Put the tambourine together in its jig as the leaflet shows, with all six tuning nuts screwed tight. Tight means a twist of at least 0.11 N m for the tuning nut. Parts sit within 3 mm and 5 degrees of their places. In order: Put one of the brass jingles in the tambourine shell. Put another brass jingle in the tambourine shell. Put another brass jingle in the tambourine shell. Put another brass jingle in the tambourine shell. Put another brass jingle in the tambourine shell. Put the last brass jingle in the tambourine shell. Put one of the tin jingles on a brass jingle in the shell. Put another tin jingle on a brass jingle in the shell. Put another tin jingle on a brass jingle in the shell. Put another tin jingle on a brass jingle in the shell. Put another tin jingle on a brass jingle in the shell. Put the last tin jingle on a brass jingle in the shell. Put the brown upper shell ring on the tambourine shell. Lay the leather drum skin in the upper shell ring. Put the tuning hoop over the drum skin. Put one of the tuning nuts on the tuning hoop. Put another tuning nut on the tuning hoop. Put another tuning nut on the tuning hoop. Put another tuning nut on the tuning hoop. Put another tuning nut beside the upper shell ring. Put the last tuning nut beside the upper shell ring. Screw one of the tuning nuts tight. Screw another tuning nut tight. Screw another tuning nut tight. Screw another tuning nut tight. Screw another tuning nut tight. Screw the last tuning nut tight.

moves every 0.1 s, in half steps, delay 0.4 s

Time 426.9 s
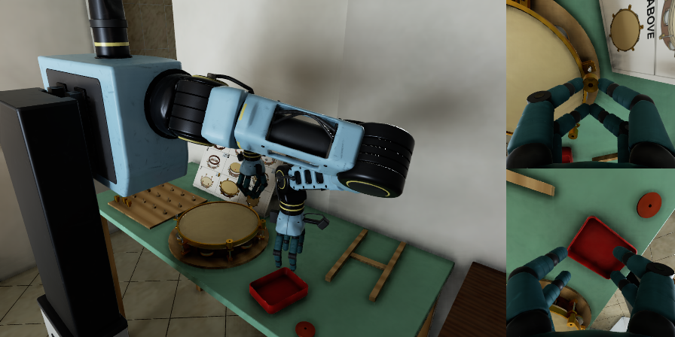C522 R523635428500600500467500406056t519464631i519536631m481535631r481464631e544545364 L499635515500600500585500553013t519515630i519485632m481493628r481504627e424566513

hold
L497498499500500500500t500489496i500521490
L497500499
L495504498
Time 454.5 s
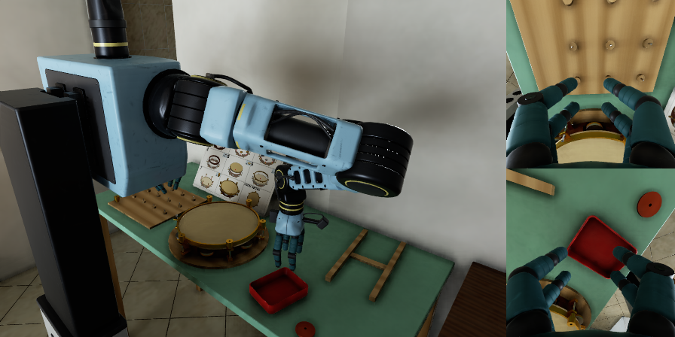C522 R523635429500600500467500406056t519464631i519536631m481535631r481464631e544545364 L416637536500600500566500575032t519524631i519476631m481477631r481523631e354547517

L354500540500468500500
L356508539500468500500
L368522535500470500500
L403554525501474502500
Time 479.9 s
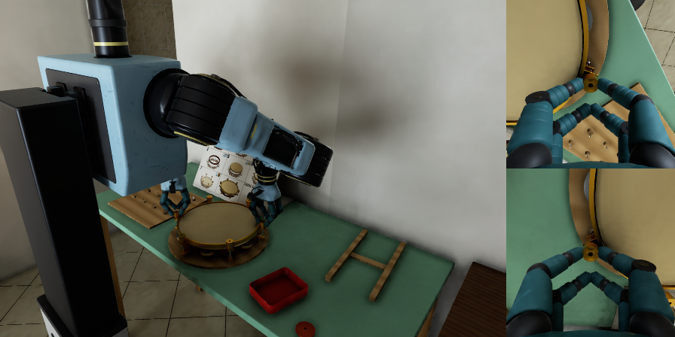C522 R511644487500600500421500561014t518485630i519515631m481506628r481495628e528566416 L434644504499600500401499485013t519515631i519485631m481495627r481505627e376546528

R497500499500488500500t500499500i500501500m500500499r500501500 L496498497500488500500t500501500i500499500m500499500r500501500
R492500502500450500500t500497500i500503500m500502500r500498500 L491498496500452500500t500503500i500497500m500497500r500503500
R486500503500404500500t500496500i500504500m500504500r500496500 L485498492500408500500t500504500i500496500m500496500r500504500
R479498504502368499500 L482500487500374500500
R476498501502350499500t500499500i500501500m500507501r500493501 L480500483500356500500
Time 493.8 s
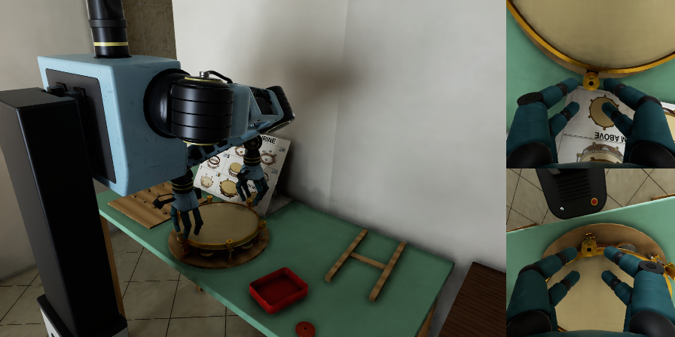C522 R450641467500600500440500580032t518476631i519524631m481523631r481477631e510545443 L499643523500600500413500550031t519524631i519476631m481477631r481524631e426568510

hold
hold
R500498496t500510500i500489500m500490500r500510500 L498500496t500490500i500510500m500506500r500490500
R499498494t500502500i500495499m500496499r500504499
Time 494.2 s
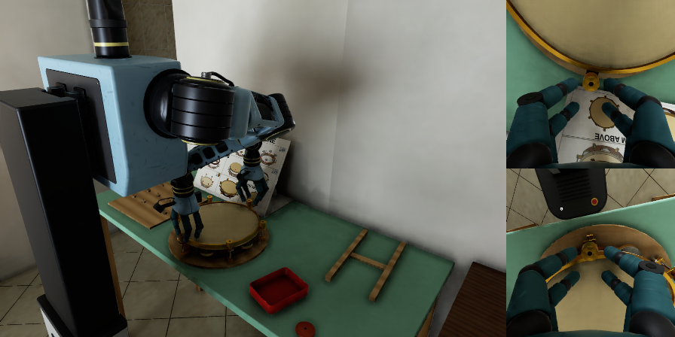C522 R450643466500600500440500580032t518476631i519524631m481523631r481477631e510549442 L499643523500600500413500550031t519524631i519476631m481477631r481524631e426568510

R499500494500502500500t500509497i500485495m500485495r500515495 L497500495t500495500i500507500m500506500r500495500
R500500496t500504500i500495500m500496500r500504500 Li500505500m500506500r500495500
Rt500503501i500502501r500502501 L500498496500502500500t500495498i500506498m500506498r500495498
R500498496500502500500t500496502m500501503r500499503 Lt500487495i500517493m500516493r500483493
Rt500505498i500489496m500493497r500507497 Lt500480491i500527486m500525486r500475486
R500500496500510500500t500513494i500477490m500481490r500520490 L500498496500510500500t500479491i500528485m500523487r500477487
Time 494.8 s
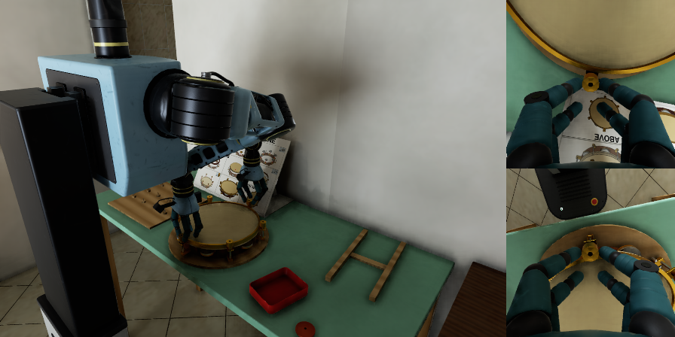C522 R450643466500600500440500580020t518481630i519517630m481516630r481483630e511549441 L499643523500600500413500550018t519517632i519483631m481482631r481516631e426569510

R504500489500550500500t500522490i500467483m500471483r500529483 L504498491500550500500t500480491i500527486m500516491r500484491
R506498481500596500500m500477487r500523487 L510496484500596500500t500482492m500515492r500485492
R505498475500632500500i500471484m500480488r500520488 L513496478500634500500i500526487m500514493
R503498471500652500500 L512498474500652500500t500483493r500486493
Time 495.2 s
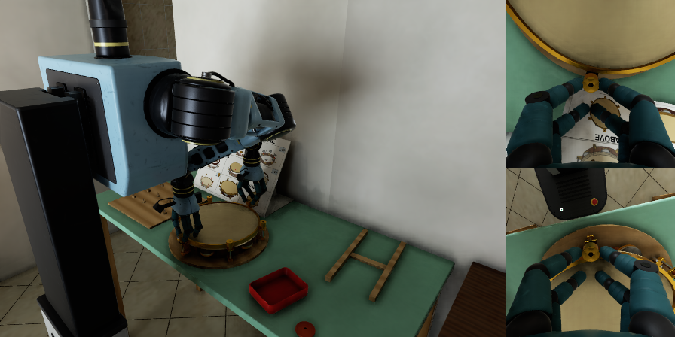C522 R450643466500600500441500581020t518482631i519518631m481513631r481487631e511549441 L499643523500600500414500550015t519516631i519484631m481493627r481505627e426569510

R497498472500658500500t501518492m500481488r500519488 L506498472500660500500i500525488m500513493r500487493
R493498472500662500500i500471485m500481489r500519489 L501496470500662500500t500484493i500524488
R486498473500662500500 L496498470500664500500t500484494i500524489m500512494r500488494
R481500476500662500500e504558464 L490498471500664500500t500485494i500523489r500489494
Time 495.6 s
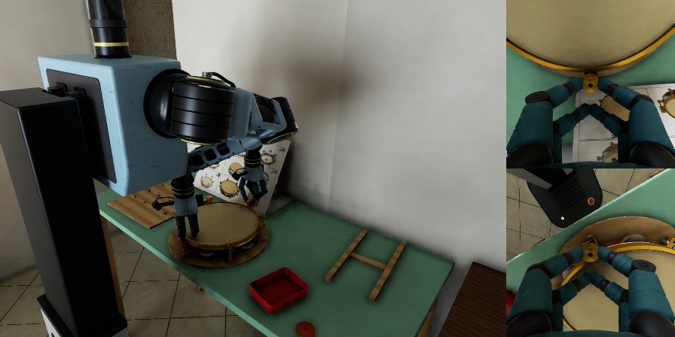C522 R451643464500600500475500597013t518485630i519515630m481505627r481495627e513551440 L500643522500600500438500579014t519515630i519485631m481494627r481504627e427568510

R478500482500662500500e499562462 L485498474500664500500
R475500486500662500500t500516493i500472485m500482490r500518490 L480498479500664500500m500511494
R473500491500662500500 L476498483500662500500t500485494i500522490m500511495r500490495
R473500496502662499500i500473486m500483490r500517490 L474498488500662500500m500510495
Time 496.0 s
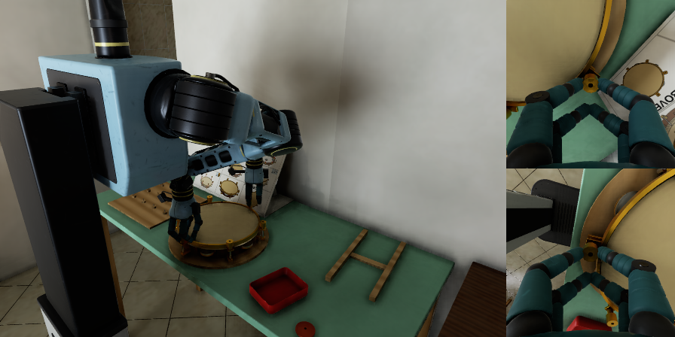C522 R450643460500600500564500577013t519485630i519515630m481505627r481495627e515560434 L501643517500600500529500596014t519515631i519485631m481493627r481505627e428565511

R474500502502662499500 L472498494500662500500t500486494i500521490
R475500508502664499500t500515494i500474487m500484491r500516491 L472498498500664500500
R478500514500664500500 L473498505500664500500
R481498516500664500500 L476498510500664500500
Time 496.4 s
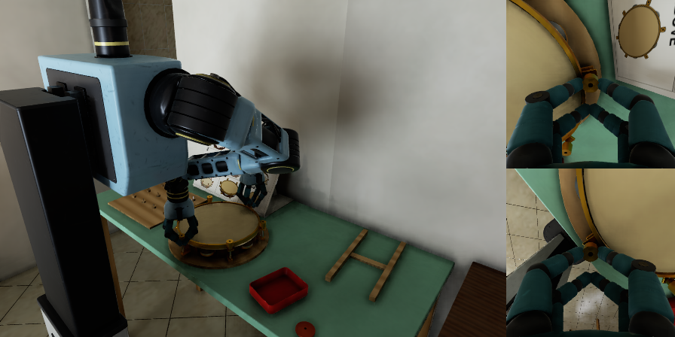C522 R447643459500600500599500513013t519485630i519515630m481505628r481495628e514567430 L499643515500600500587500549014t519515631i519485631m481493627r481505627e426564513

R488500520500662500500 L479498515500664500500
R491500522500662500500e460552462 L482498518500664500500
R497500521502662499500t500515494i500476488m500485492r500515492 L488498522500664500500
R502500521502662499500t500514494e469534473 L494498523500664500500
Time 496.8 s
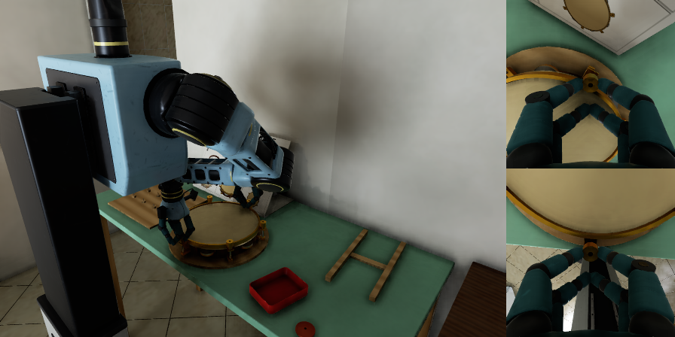C522 R443643460500600500574500433013t518485630i519515631m481505628r481495628e510576425 L495643514500600500594500466014t519515630i519485631m481493627r481505627e423562516

R508500521502662499500e480520483 L500498522500664500500
R513500518500664500500r500514492e488510490 L505498522500664500500
R519500515500664500500m500486492e497504495 L510498520502664499500
R521500510500656500500e507498501 L513498518502656499500
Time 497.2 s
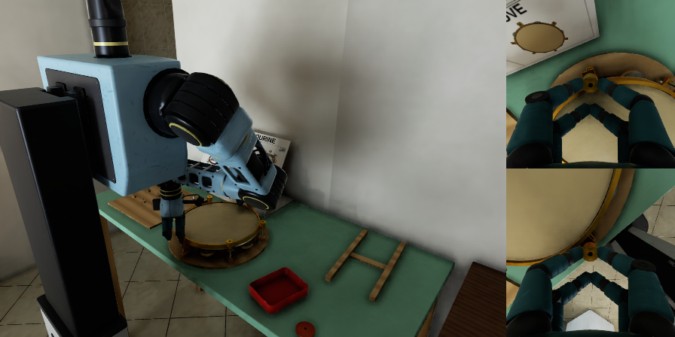C522 R442643463500600500498500400013t518485630i519514630m481505628r481495628e504583420 L492644517500600500535500406014t519515630i519485631m481493627r481505627e421559518

R516498505500614500500e509494504 L513498512502616499500
R510498502502568499500e509494504
L504496500500530500500
hold
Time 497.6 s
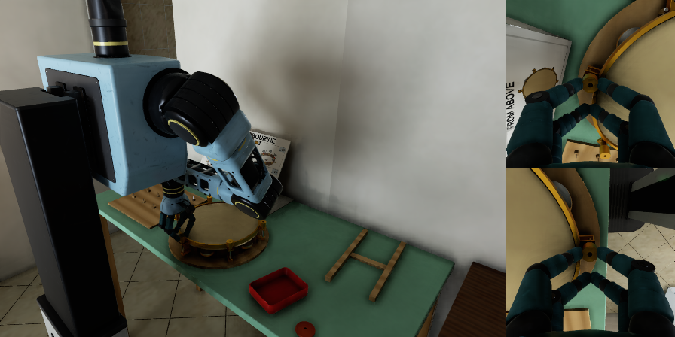C522 R444643467500600500423500436013t518484630i519514630m481505628r481495628e502586417 L492644521500600500451500413014t519515630i519485631m481493627r481505627e422557518

Lt500490497i500516493m500505498r500496498
Lt500494499i500511496m500499500r500501500
hold
Li500510496
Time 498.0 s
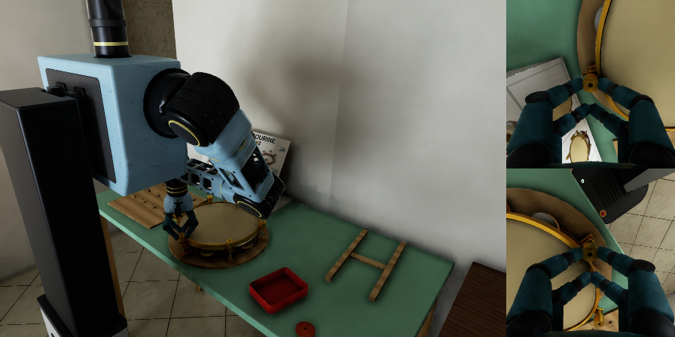C522 R446643468500600500402500481013t518485630i519514630m481505628r481495628e503585418 L494644523500600500415500447014t519515630i519485631m481493627r481505627e424557518

hold
L498498496
R500498496 L499498494t500494498r500500501
Li500510497m500500501
hold
Lt500494498i500511496m500501500r500499499
Lt500493497i500512495m500502499r500498498
Li500513494m500503498r500497498
Lt500492497i500515494m500504498r500496498
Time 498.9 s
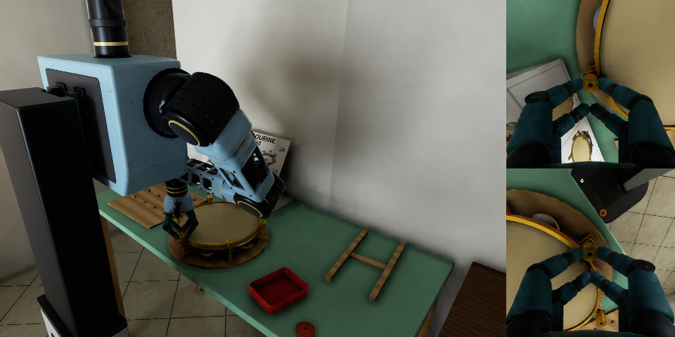C522 R446643468500600500402500482013t518485630i519514630m481505628r481495628e503585418 L494643523500600500415500448015t519515631i519484631m481491628r481507629e424557518

Rt500507497i500487494m500492496r500508496 L498498496500498500500t500496499i500507498m500502500r500498500
R500498496500496500500t500499500i500499500m500499500r500499500 L498496496500496500500t500500501i500500501m500499500r500500501
R496498496500472500500t500498500i500502500m500502500r500498500 L496496493500470500500t500502500i500498500m500497500r500503500
R489498492500428500500t500496500i500504500m500504500r500496500 L491498487500424500500t500504500i500496500m500495500r500505500
R486500489500386500500 L488498481500382500500t500505499i500496499m500495500r500505500
R483500484500360500500 L486500478500354500500t500504500m500496501
R484500481500348500500t500501500i500502500m500506501r500494501 L488498477500342500500t500502500i500499500m500494502r500507502
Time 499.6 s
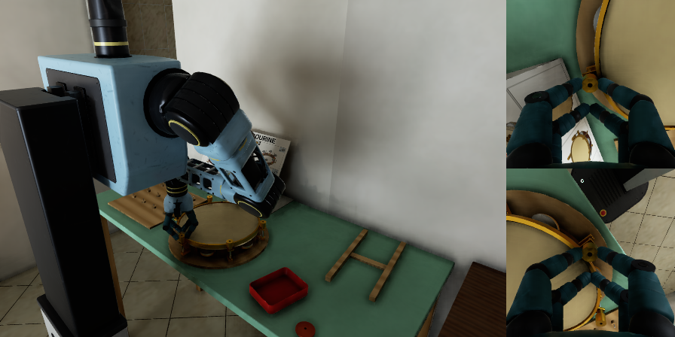C522 R446643468500600500402500482015t518484630i519515630m481506628r481494628e503585417 L494643523500600500415500447016t519515631i519483631m481492628r481506628e424557518

R486498478500344500500t500501500m500508502r500492502 L494498474500338500500m500494502r500508502
R492498475499344498500t500500501i500502500m500509502r500492502 L500498473500336500500m500494502r500508502
R495498473497344499500m500507502r500493502 L505500470500336500500
R502500472497344499500 L512500474500334500500m500497501
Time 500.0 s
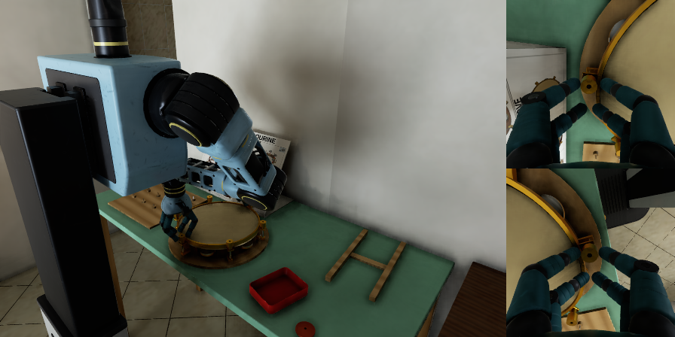C522 R444643467500600501421501439022t518480630i519518631m481509628r481490628e505582421 L492643521500600500450500414025t519520631i519479631m481487628r481511628e422557519

R507500474498342501500 L517498476500334500500r500502501
R512500476498342501500m500502501 L518498482500334500500
R516498478500344500500 L522498486500336500500
R520498481500344500500 L525498492500336500500
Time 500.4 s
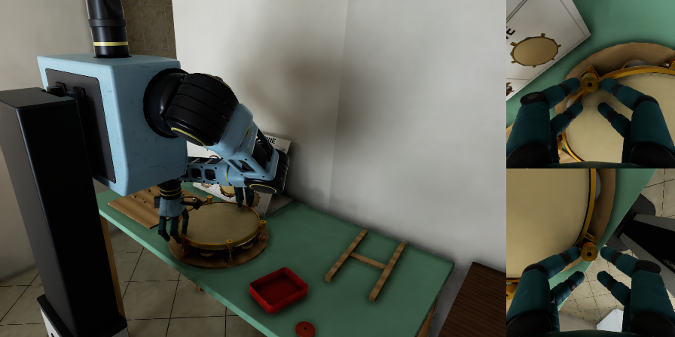C522 R442643463500600501491501400024t518480631i519520631m481517630r481483630e508575427 L492643517500600500533500406025t519521631i519479631m481481630r481518630e421559518

R522498486500344500500 L525498496500336500500
R524500490498342501500r500499501 L524498503500334500500
R525500496497342499500 L522498509500336500500
R523500502499342498500 L520500512500336500500
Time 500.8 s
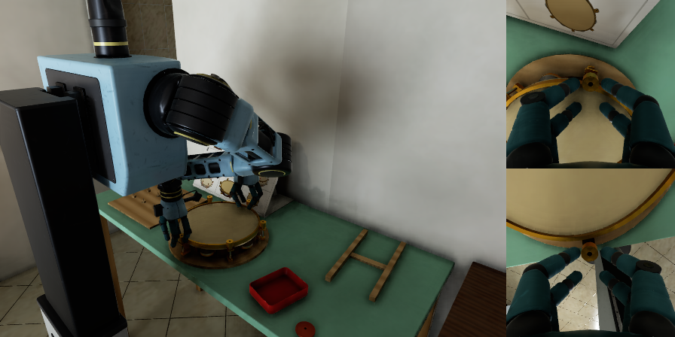C522 R443643460500600500568500427024t518480631i519520631m481520631r481480631e511567432 L495643514500600500594500465025t519521631i519479631m481480631r481520631e423562516

R523498506500344500500 L515498517500336500500
R521498510500344500500 L510498520500336500500
R518498513500344500500 L505498522500334500500
R513498518500342500500 L500500522500336500500
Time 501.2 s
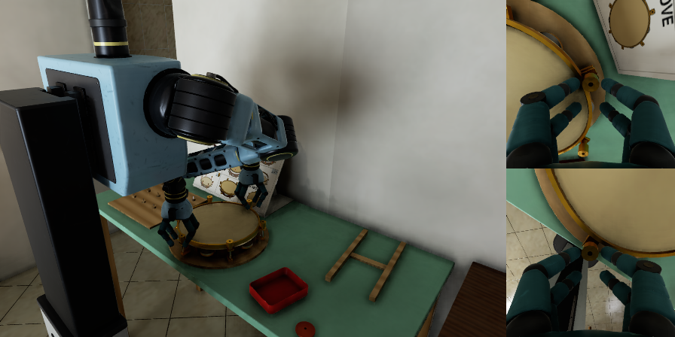C522 R447643458500600500600500501024t518480631i519520631m481520631r481480631e513558436 L499643515500600500587500549025t519521631i519479631m481480631r481520631e426564513

R509498522500342500500e494480510 L496498522500336500500
R505498524500342500500e492492506 L490498521500336500500
R500500522500344500500e496508500 L485498519500334500500
R497500517500368500500e494508501 L485500514500360500500
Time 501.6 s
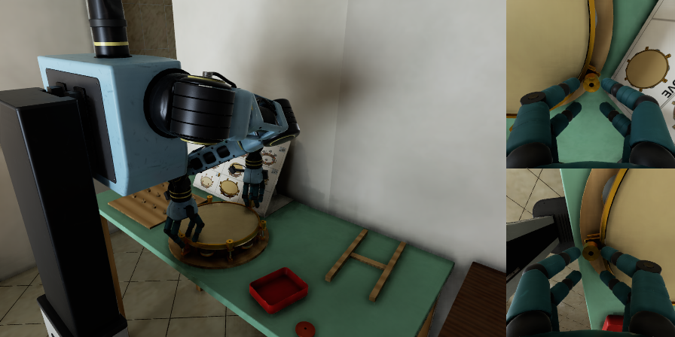C522 R450643460500600500567500574024t518480631i519520631m481520631r481479631e513550440 L501643518500600499519501598025t519521631i519479631m481480631r481520631e428565510

R496500511500412500500 L488500508500408500500
hold
L496498500500482500500
hold
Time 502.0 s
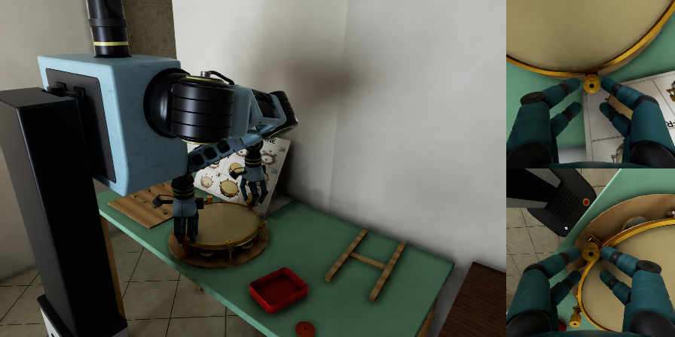C522 R451643464500600500490500599024t518480631i519520631m481520631r481479631e512547441 L500643521500600499437500578025t519521631i519479631m481480631r481520631e427567510

hold
hold
hold
Rt501505500i500496501m500495500r500506500 Lt500495500i500506500m500505500r500495500
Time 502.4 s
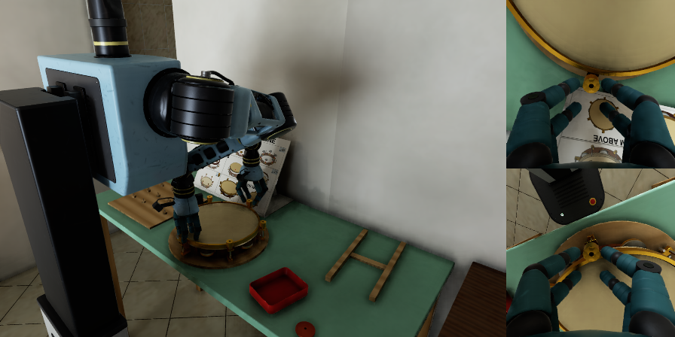C522 R451643465500600500454500589024t518480631i519520631m481520631r481479631e511548441 L498643523500600500412501547025t519521631i519479631m481480631r481520631e425568510

R499500498500502500500 L501498497501502502500
Rt500505500m500495500r500506500 L501498497501504502500t500495500r500495500
R500500496500512500500t500501500i500499500m500499500r500502500 L502498495500512500500t500499500r500498500
R502500490500550500500t500508497i500487495m500489496r500512495 L504498491502552499500t500492497i500512495m500511496r500489496
R504500482500594500500t500515493i500476489m500479490r500522489 L511500486502598499500t500484493i500523489m500521490r500478490
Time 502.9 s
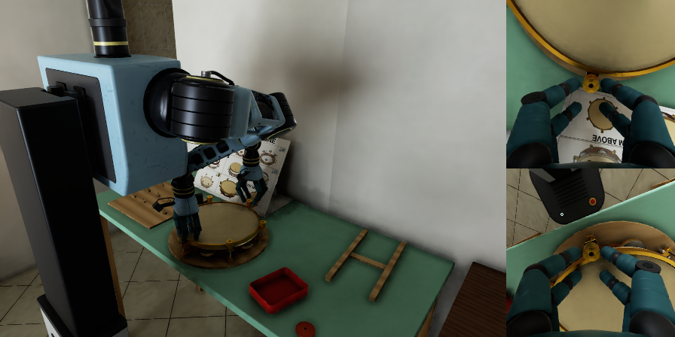C522 R451643465500600500453500588021t518482631i519519631m481519631r481481632e511548441 L498643523500600500411500546021t519519631i519481631m481481631r481519631e425568510

R502500477500628500500t500518491i500473486m500475487r500525486 L513498482502636499500t500479490i500529484m500526485r500473485
R500498473500646500500t500516493i500476488m500484491r500516491 L513498478500654500500t500482491i500526486m500518489r500481489
R495498473500654500500r500514493 L509498473500660500500t500482492i500526487m500516491r500484491
R491498473500656500500i500476489m500486493r500513493 L503498471500664500500m500515492
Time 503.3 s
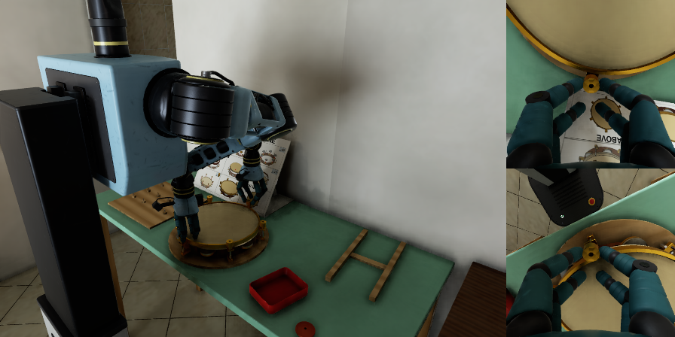C522 R451643465500600500465500594016t519484631i519517631m481512630r481489630e511548441 L499643522500600500418500558016t519517631i519485631m481488630r481512630e426568510

R486498476500656500500 L496498470500664500500m500516492
R481498480500656500500r500513493 L492498471500666500500
R478498484500658500500 L486498473500666500500
R476498488500658500500 L481498476500666500500
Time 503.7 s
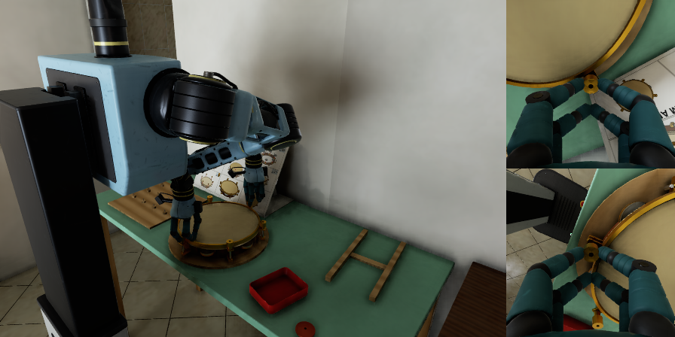C522 R451643461500600500538500592014t518486630i519516631m481506627r481495627e514553438 L501644519500600500484500599013t519515630i519486630m481495627r481505627e428566510

R476498492500658500500t500514495i500477490m500487494r500512494 L478498480500664500500m500515491
R476498497500656500500i500478490e481564467 L474498484500664500500t499483493r500485491
R477500503502656499500m500488494 L472498489500664500500i500525488m500514492
R477500507501656497500i500479490m500489494r500511494 L473498496500666500500r500485492
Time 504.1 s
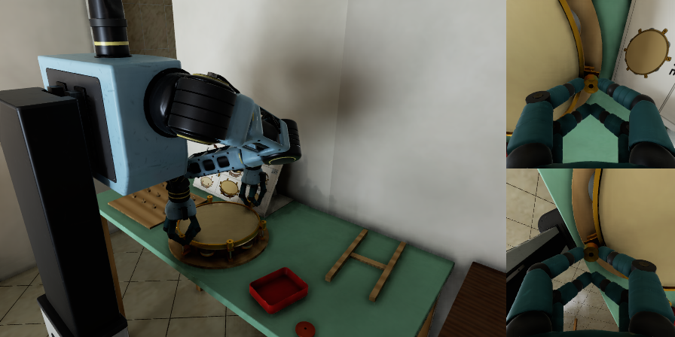C522 R448643459500600500594501534014t518486630i519516631m481506628r481495627e515561433 L500644516500600500565500576013t519515630i519486630m481495627r481505627e427564511

R481500512501658497500t500512495i500481491m500490495r500510495 L473498500500666500500
R483500515500658500500i500482492m500491496r500508496 L474498506500666500500
R488500517500658500500t500511496i500483493m500492496 L477498512500664500500
R494500519502658499500m500493496r500507496 L481498516500664500500t500484494i500524489m500513493r500486493
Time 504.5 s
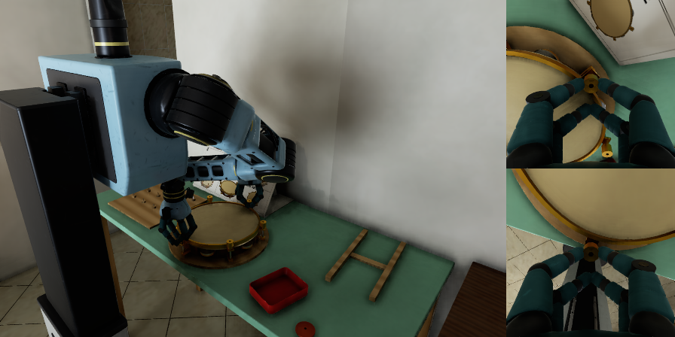C522 R444643459499600500589500454014t518486631i519516631m481506628r481495628e513570428 L496644514500600500600500499013t519515630i519486630m481495627r481505627e424563515

R498500519502656499500r500507497 L487498518500664500500t500485494r500487493
R503500519502656499500t501510496i499484493 L490498521500666500500i500524489m500512494
R507500519502656499500e475530472 L497498521500666500500t500486494i500523489m500511494r500488493
R513500516500658500500e482522478 L502498521500666500500t500487495i500522490m500510495r500489494
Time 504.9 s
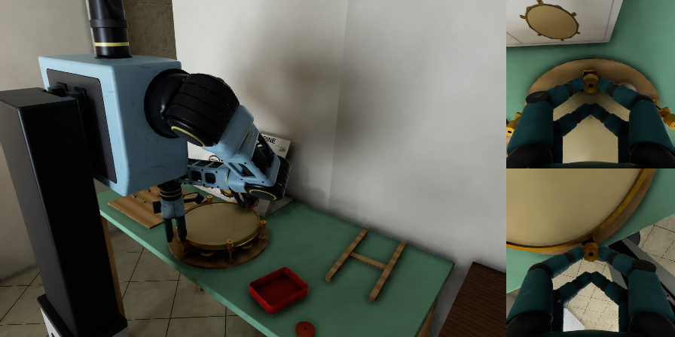C522 R442643462500600500525500403014t518485631i519516631m481506628r481495628e508579424 L493643516500600500563500422013t518515630i519485631m481495627r481506628e422560518

R517500512500658500500e493512486 L508498521500666500500t500488495
R518500509500650500500t500512495i499484493r500508496e504502494 L513498516502658499500i500521490m500509495r500490495
R515498504502612499500e507496501 L510498511502616499500t500489496
Ri499483493m500491496r500509496 L506498504502568499500i500521491m500509496r500491496
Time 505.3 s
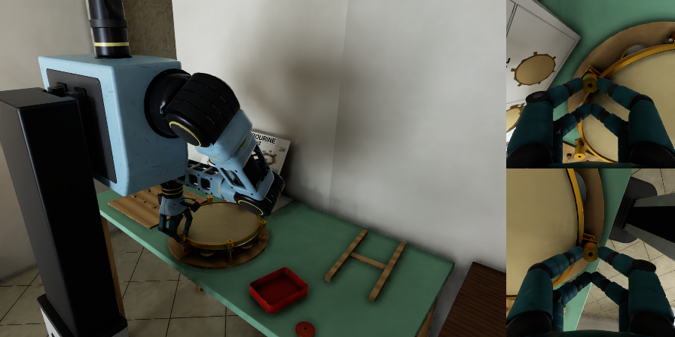C522 R443643466500600500446500416014t519485631i519515631m481507628r481495628e503585419 L492643520500600500481500402013t519514630i519485631m481495627r481506628e421558519

L502498499500530500500
R499498498500510500500 L499498498i501520491m500508496
Li501520491
hold
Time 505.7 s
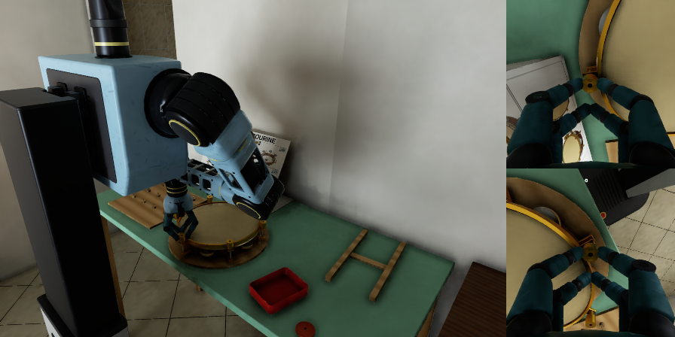C522 R446643468500600500404500473014t519485631i519515631m481507628r481495628e502586417 L494644522500600500418500442013t519514630i519484631m481494627r481506628e424556518

R498498496 Lt499490496i501519492m500507496r500492496
Rt500509497i500487495m500493497r500506497 Lt500493497i501515494m500505497r500494497
R498498496500496500500t500503499i500495499m500498499r500502499 L498498496501498502500t500497499i500505498m500502499r500498499
R496498496500486500500t500499500i500501500m500501500r500499500 L496498496501488502500t500501500i500499500m500499500r500501500
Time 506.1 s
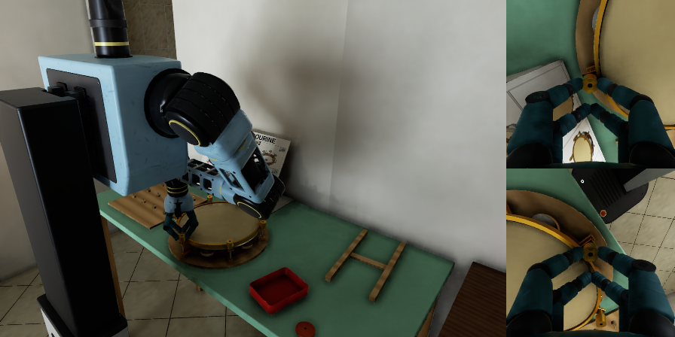C522 R446643468500600500402500481014t519485631i519515631m481507628r481495628e503586417 L494643523500600500414500449014t519514630i519484631m481494628r481506628e424556518

R490500494500448500500t500497500i500503500m500503500r500497500 L491498491500448500500t500503500i500497500m500497500r500503500
R484500490500406500500t500496500i500505500m500505500r500495500 L487498487500404500500t500505500i500496500m500495500r500505500
R482500487500372500500m500504500r500496500 L486498480500368500500m500496500
R481498485500354500500t500498500i500502500 L488498477500348500500t500501500
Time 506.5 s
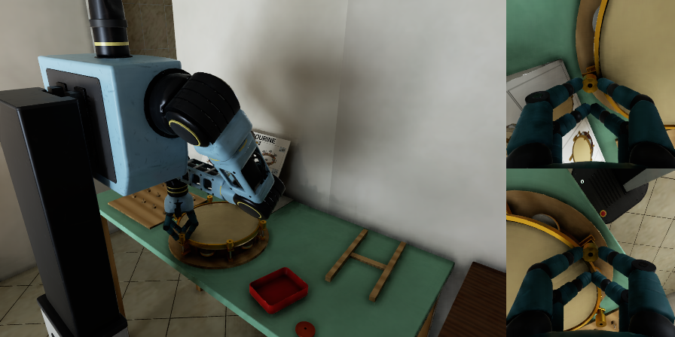C522 R446643468500600500402500481015t518484631i519516631m481507628r481494628e503586417 L494643523500600500414500449015t519515630i519483631m481493628r481506628e424556518

R484498481500346500500 L492498475500342500500i500499500
R489498479500344500500m500503501r500495501 L496500475500338500500t500500501i500500499m500496501r500505501
R495500473498344501500m500505502r500493502 L503498474500338500500m500494502r500507502
R500500473498344501500m500506502r500492502 L507498474500338500500t500502501m500493503r500507503
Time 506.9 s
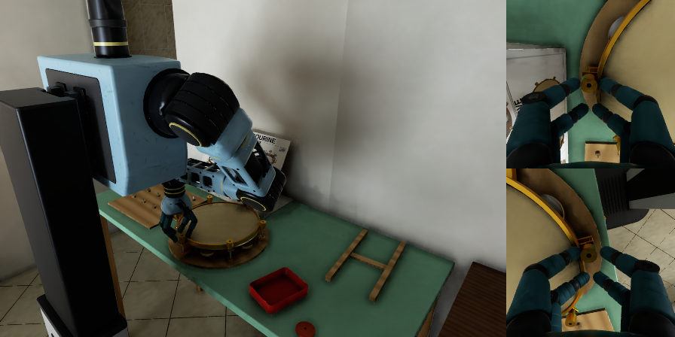C522 R444643467500600500421501439024t518480631i519520631m481512628r481490628e504583420 L492643521500600500448500415024t519519630i519479631m481489628r481511628e423557519

R504500473498344501500m500506502r500493502 L512498474500338500500t500501500m500494502r500506502
R508498476500344500500 L516498478500338500500
R512498476500344500500m500503501 L521500483500338500500i500500501m500497501
R517498480500344500500 L523500488500338500500
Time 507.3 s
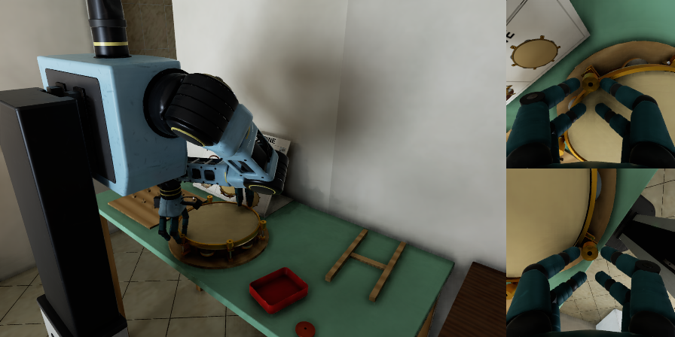C522 R442643464500600501492501400024t518480631i519520631m481515630r481486629e507576426 L492643517500600500529500404024t519519631i519479631m481485629r481515629e421558519

R521500483498344501500 L525498492500338500500
R523500488498344501500m500501500 L523498497500338500500r500501500
R523500493498344501500 L521498503500338500500
R524498499500344500500 L521498510500338500500
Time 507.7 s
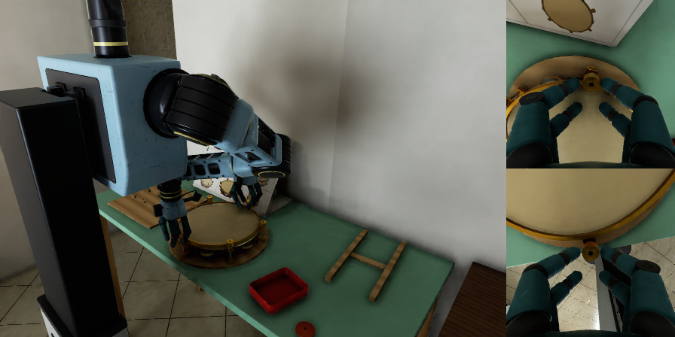C522 R443643460500600501568501427024t518480631i519520631m481519631r481480631e510569431 L494643515500600500592500460025t519520631i519479631m481481631r481520631e422561517

R524498503500344500500 L520498512500338500500
R522498509500344500500 L515500517500338500500
R520498512500346500500 L510498520500338500500
R517500516500344500500 L505498522500338500500
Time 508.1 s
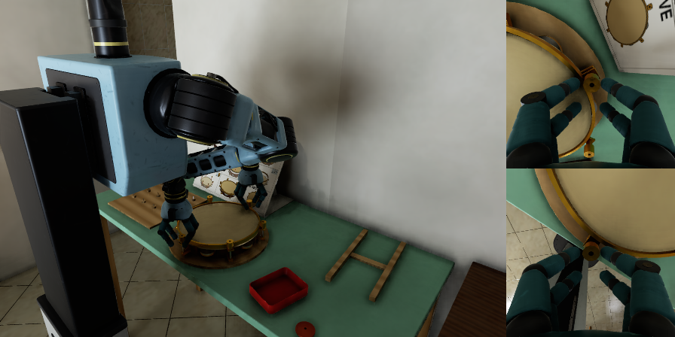C522 R446644458500600500600500500024t518480631i519520631m481520631r481480631e513560435 L498643515500600500590500543025t519520631i519479631m481480631r481520631e425563514

R512500519500344500500e489462519 L500498522500338500500
R506500521500344500500e494480510 L496500522500338500500
R503498523500344500500e492494506 L490498521500338500500e494518492
R499498521500352500500e496508500 L487498518500346500500
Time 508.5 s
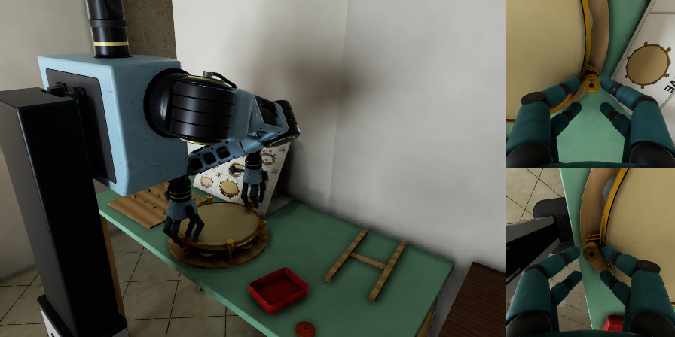C522 R450643460500600500568500574024t518480631i519520631m481521631r481480631e513552439 L501643517500600500527500596025t519520631i519479631m481480631r481521631e428565511

R498498514500390500500e496508500 L486500512500386500500
R497500508500434500500e499508498 L491500505500432500500
hold
L497498499
